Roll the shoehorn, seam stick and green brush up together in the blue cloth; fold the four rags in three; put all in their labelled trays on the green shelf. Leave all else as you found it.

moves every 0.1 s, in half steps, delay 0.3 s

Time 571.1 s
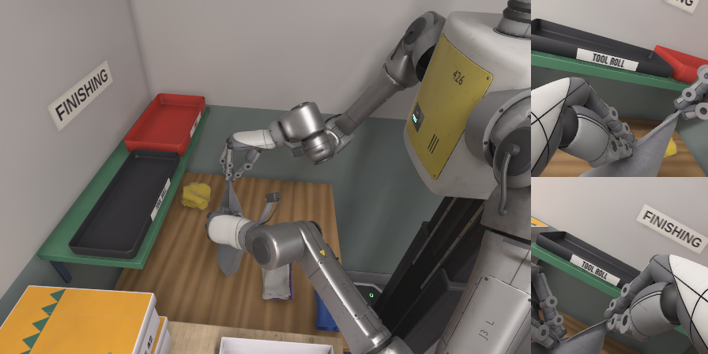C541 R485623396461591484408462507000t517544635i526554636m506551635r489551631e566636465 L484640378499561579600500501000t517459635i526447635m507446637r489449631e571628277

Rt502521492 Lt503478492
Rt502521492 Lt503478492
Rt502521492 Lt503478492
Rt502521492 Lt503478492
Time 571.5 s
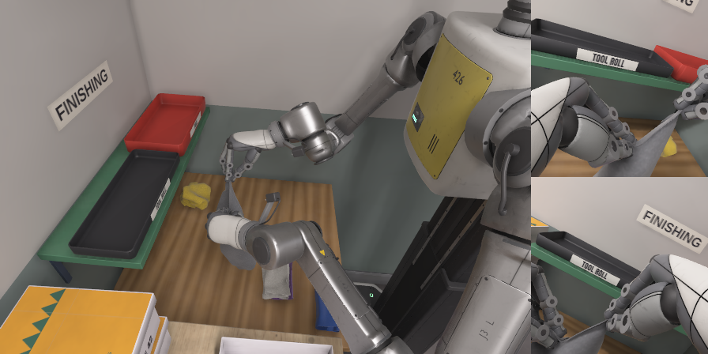C541 R485623396461591484408462507000t517544635i526554636m506551635r489551631e566636465 L484640378499561579600500501000t517459635i526447635m507446637r489449631e571628277

Rt502521492 Lt503478492
Rt502521492 Lt503478492
Rt502521492 Lt503478492
Rt502521492 Lt503478492
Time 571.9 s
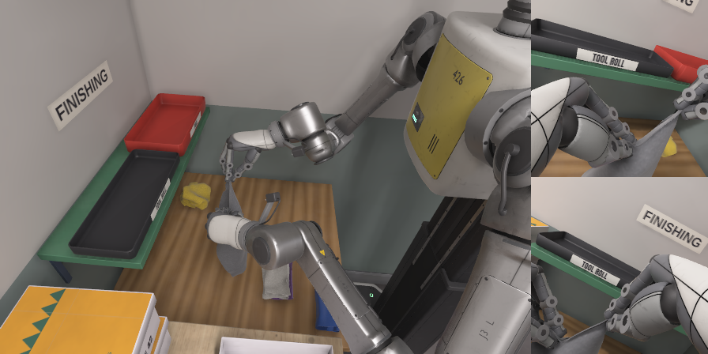C541 R485623396461591484408462507000t517544635i526554636m506551635r489551631e566636465 L484640378499561579600500501000t517459635i526447635m507446637r489449631e571628277

Rt502521492 Lt503478492
Rt502521492 Lt503478492
Rt502521492 Lt503478492
Rt502521492 Lt503478492
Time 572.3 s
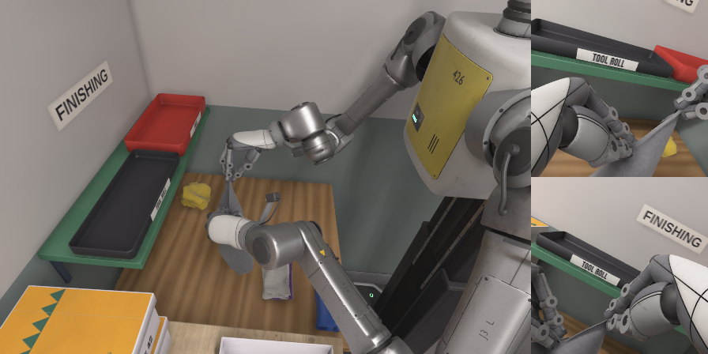C541 R485623396461591484408462507000t517544635i526554636m506551635r489551631e566636465 L484640378499561579600500501000t517459635i526447635m507446637r489449631e571628277

Rt502521492 Lt503478492
Rt502521492 Lt503478492
Rt502521492 Lt503478492
Rt502521492 Lt503478492
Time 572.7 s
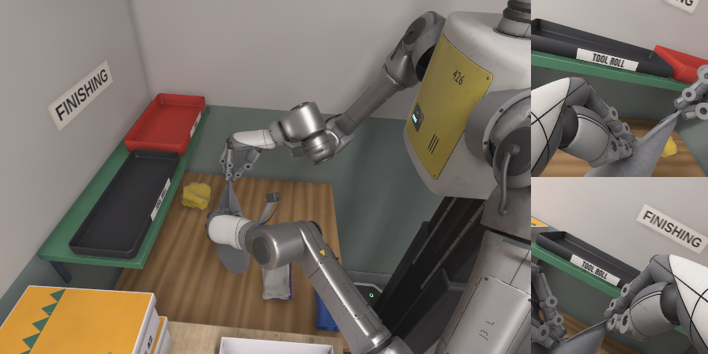C541 R485623396461591484408462507000t517544635i526554636m506551635r489551631e566636465 L484640378499561579600500501000t517459635i526447635m507446637r489449631e571628277

Rt502521492 Lt503478492
Rt502521492 Lt503478492
Rt502521492 Lt503478492
Rt502521492 Lt503478492
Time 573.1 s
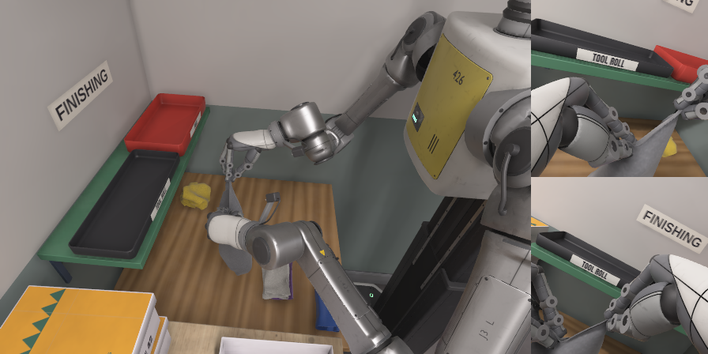C541 R485623396461591484408462507000t517544635i526554636m506551635r489551631e566636465 L484640378499561579600500501000t517459635i526447635m507446637r489449631e571628277

Rt502521492 Lt503478492
Rt502521492 Lt503478492
Rt502521492 Lt503478492
Rt502521492 Lt503478492
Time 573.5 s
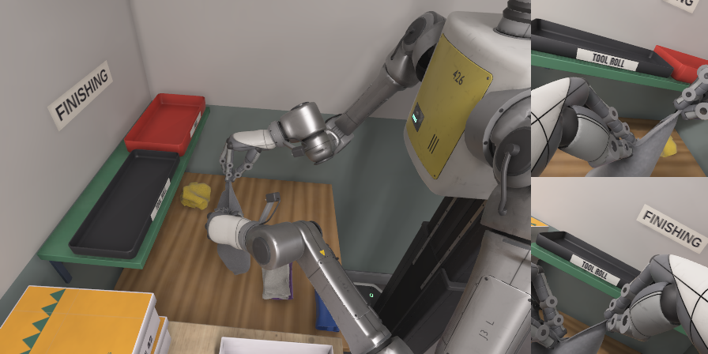C541 R485623396461591484408462507000t517544635i526554636m506551635r489551631e566636465 L484640378499561579600500501000t517459635i526447635m507446637r489449631e571628277

Rt502521492 Lt503478492
Rt502521492 Lt503478492
Rt502521492 Lt503478492
Rt502521492 L502502504t503478492
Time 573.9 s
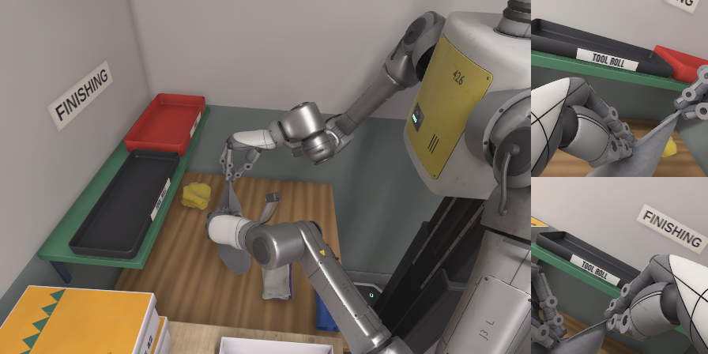C541 R485623396461591484408462507000t517544635i526554636m506551635r489551631e566636465 L484640378499561579600500501000t517459635i526447635m507446637r489449631e571628277

Rt502521492 L504504514t503478492
Rt502521492 L507506523t503478492
Rt502521492 L507508526t503478492
Rt502521492 L506508525t503478492
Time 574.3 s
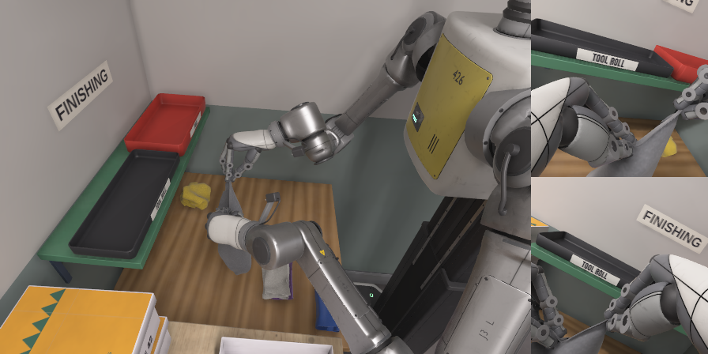C541 R485623396461591484408462507000t517544635i526554636m506551635r489551631e566636465 L484640379499561579600500501000t517459635i526447635m507446637r489449631e571629277

Rt502521492 L505506519t503478492
Rt502521492 L505504517t503478492
Rt502521492 L504504511t503478492
Rt502521492 L504502508t503478492
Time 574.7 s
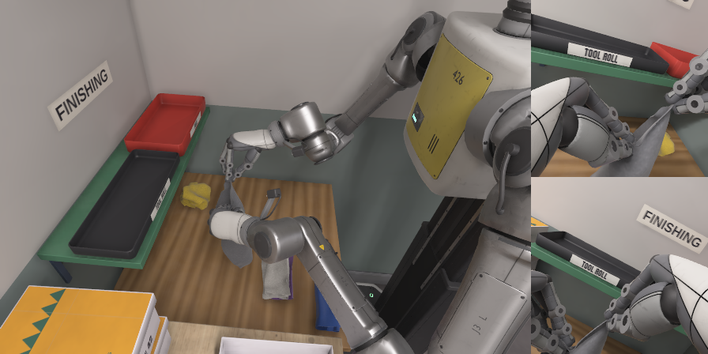C541 R485623396461591484408462507000t517544635i526554636m506551635r489551631e566636465 L485642383499561579600500501000t517459635i526447635m507446637r489449631e571631281

Rt502521492 Lt503478492
Rt502521492 Lt503478492
Rt502521492 Lt503478492
Rt502521492 Lt503478492
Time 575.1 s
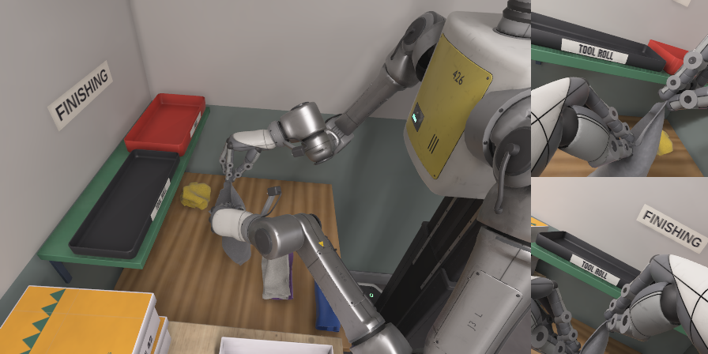C541 R485623396461591484408462507000t517544635i526554636m506551635r489551631e566636465 L485643386499561579600500501000t517459635i526447635m507446637r489449631e571633283

Rt502521492 Lt503478492
Rt502521492 Lt503478492
Rt502521492 Lt503478492
Rt502521492 Lt503478492
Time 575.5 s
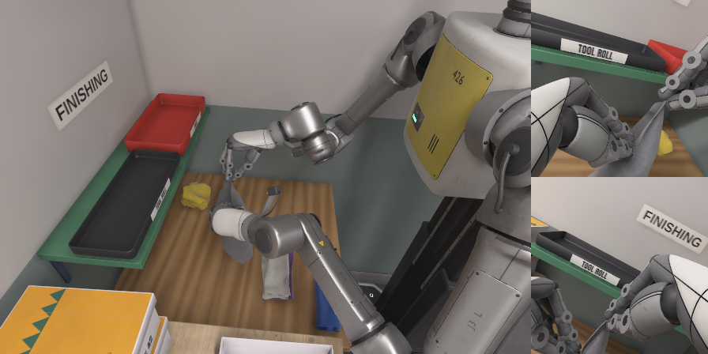C541 R485623396461591484408462507000t517544635i526554636m506551635r489551631e566636465 L485643386499561579600500501000t517459635i526447635m507446637r489449631e571633284

Rt502521492 Lt503478492
Rt502521492 Lt503478492
Rt502521492 Lt503478492
Rt502521492 Lt503478492
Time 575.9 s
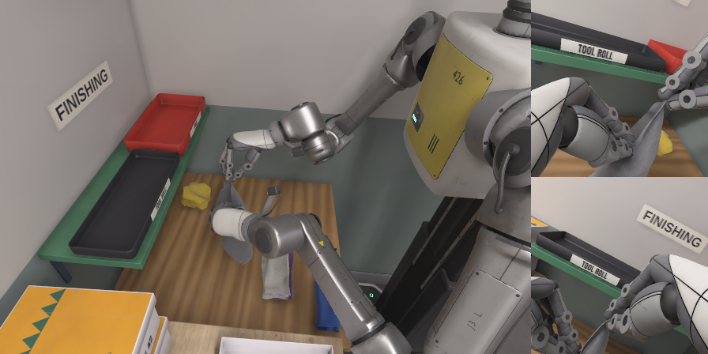C541 R485623396461591484408462507000t517544635i526554636m506551635r489551631e566636465 L485643386499561579600500501000t517459635i526447635m507446637r489449631e571633284

Rt502521492 Lt503478492
Rt502521492 Lt503478492
Rt502521492 Lt503478492
Rt502521492 Lt503478492
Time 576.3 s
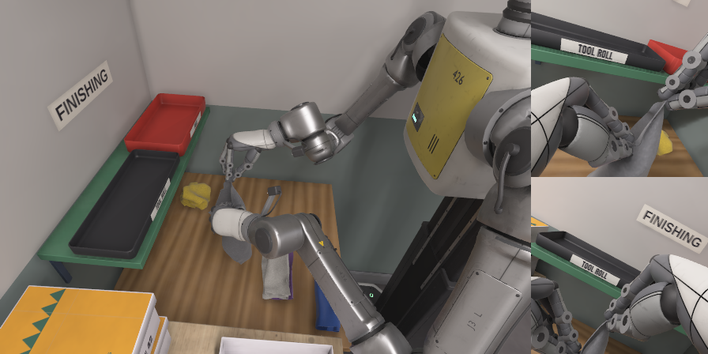C541 R485623396461591484408462507000t517544635i526554636m506551635r489551631e566636465 L485643386499561579600500501000t517459635i526447635m507446637r489449631e571633284

Rt502521492 Lt503478492
Rt502521492 Lt503478492
Rt502521492 Lt503478492
Rt502521492 Lt502483493i497507497m500505496r500496501
Rt502521492 Lt499499498i500489502m500491499r500487501
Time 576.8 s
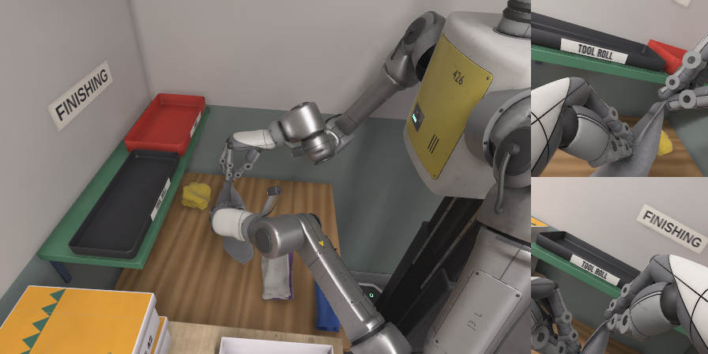C541 R485623396461591484408462507000t517544635i526554636m506551635r489551631e566636465 L485643386499561579600500501000t517459635i526447635m507446637r489449631e571633284

Rt502521492 Lt497516499i499477501m500478499r500476501
Rt502521492 Lt496522500i499476500m499476499r500474501
Rt502521492 Lt497520500i499482498r500484499
Rt502521492 Lr500493499
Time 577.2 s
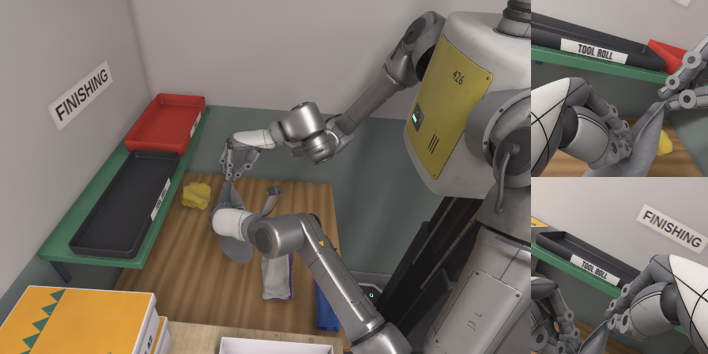C541 R485623396461591484408462507000t517544635i526554636m506551635r489551631e566636465 L485643386499561579600500501000t517458634i526444636m507443637r489444632e571633284

Rt502520492 Lt500503500r500498499
Rt502520492 Li500499500
Rt502520492
Rt502520492
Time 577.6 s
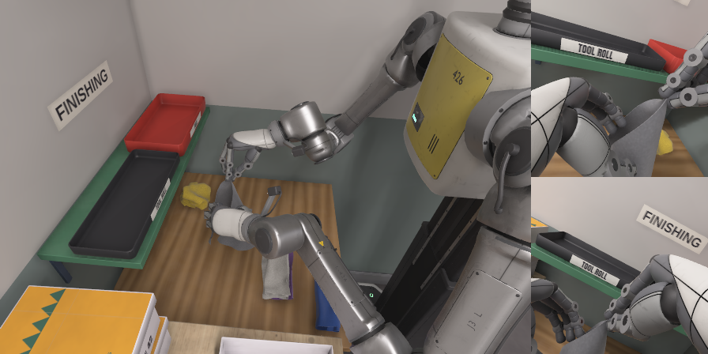C541 R485623396461591484408462507000t517545635i526554636m506551635r489551631e566636465 L485643386499561579600500501044t514479634i525420635m506419636r489419632e571633284

Rt502520492
Rt502520492
Rt502521492
Rt502521492
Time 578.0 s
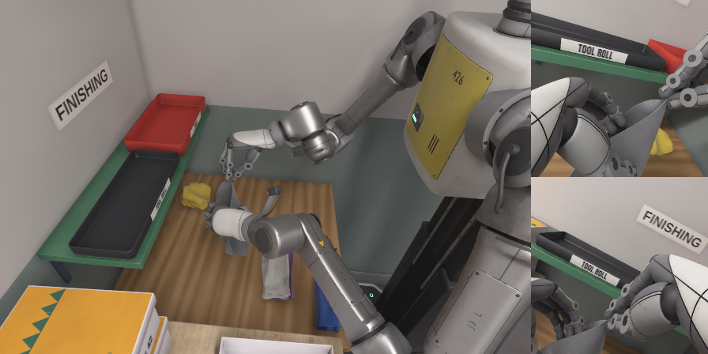C541 R485623396461591484408462507000t517545635i526554636m506551635r489551631e566636465 L485643386499561579600500501045t514480634i525418635m506419636r489418632e571633284

Rt502520492
Rt502520492
Rt502521492
Rt502521492
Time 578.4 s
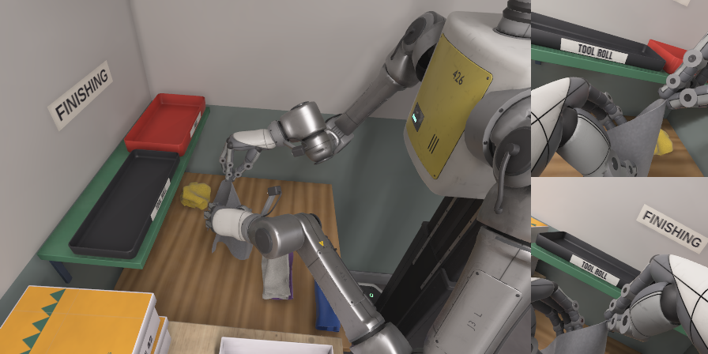C541 R485623396461591484408462507000t517545635i526554636m506551635r489551631e566636465 L485643386499561579600500501045t514480634i525418635m506419636r489418632e571633284

Rt502520492
Rt502520492
Rt502521492
Rt502521492
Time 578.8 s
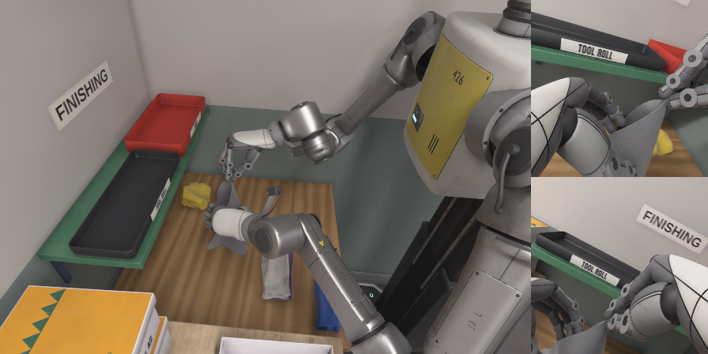C541 R485623396461591484408462507000t517545635i526554636m506551635r489551631e566636465 L485643386499561579600500501045t514480634i525418635m506419636r489418632e571633284

Rt502520492
Rt502520492
Rt502521492
Rt502521492
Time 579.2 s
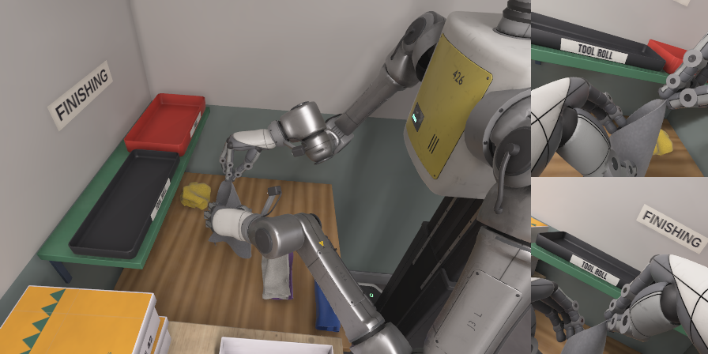C541 R485623396461591484408462507000t517545635i526554636m506551635r489551631e566636465 L485643386499561579600500501045t514480634i525418635m506419636r489418632e571633284

Rt502520492
Rt502520492
Rt502521492
Rt502521492
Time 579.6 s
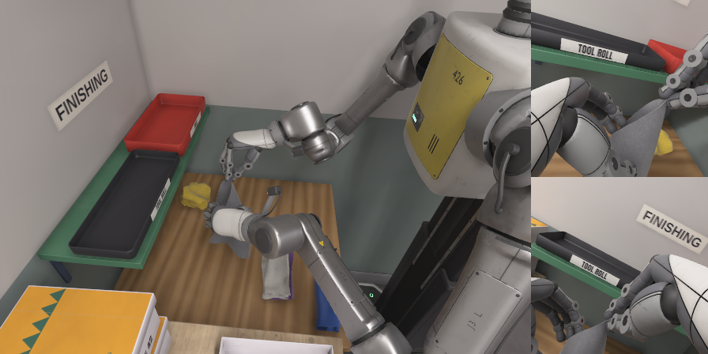C541 R485623396461591484408462507000t517545635i526554636m506551635r489551631e566636465 L485643386499561579600500501045t514480634i525418635m506419636r489418632e571633284

Rt502520492
Rt502520492
Rt502521492
Rt502521492
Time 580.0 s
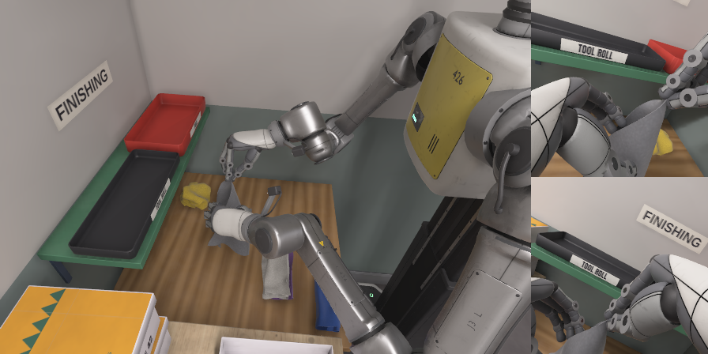C541 R485623396461591484408462507000t517545635i526554636m506551635r489551631e566636465 L485643386499561579600500501045t514480634i525418635m506419636r489418632e571633284

Rt502520492
Rt502520492
Rt502521492
Rt502521492
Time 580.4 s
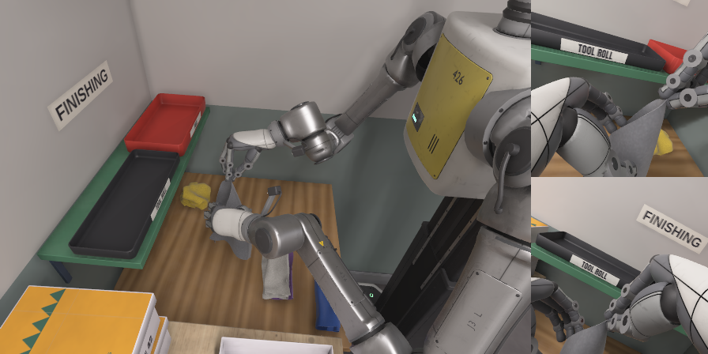C541 R485623396461591484408462507000t517545635i526554636m506551635r489551631e566636465 L485643386499561579600500501045t514480634i525418635m506419636r489418632e571633284

Rt502520492
Rt502520492
Rt502521492
Rt502521492
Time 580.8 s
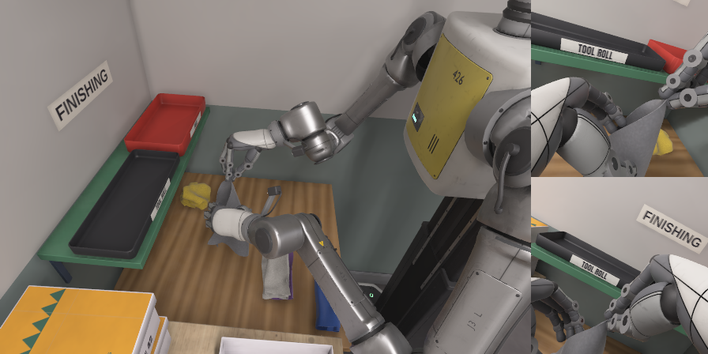C541 R485623396461591484408462507000t517545635i526554636m506551635r489551631e566636465 L485643386499561579600500501045t514480634i525418635m506419636r489418632e571633284

Rt502520492
Rt502520492
Rt502521492
Rt502521492
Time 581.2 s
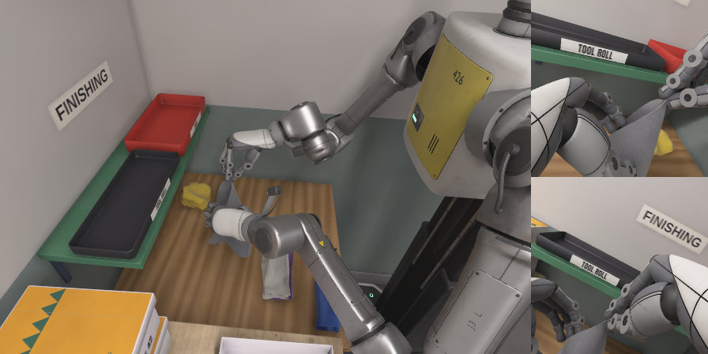C541 R485623396461591484408462507000t517545635i526554636m506551635r489551631e566636465 L485643386499561579600500501045t514480634i525418635m506419636r489418632e571633284

Rt502520492
Rt502520492
Rt502521492
Rt502521492
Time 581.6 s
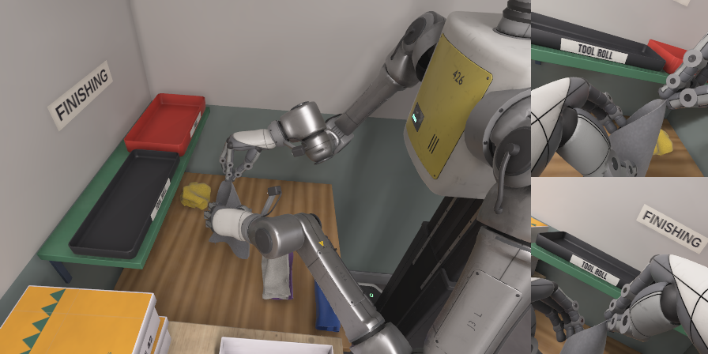C541 R485623396461591484408462507000t517545635i526554636m506551635r489551631e566636465 L485643386499561579600500501045t514480634i525418635m506419636r489418632e571633284

Rt502520492
Rt502520492
Rt502521492
Rt502521492
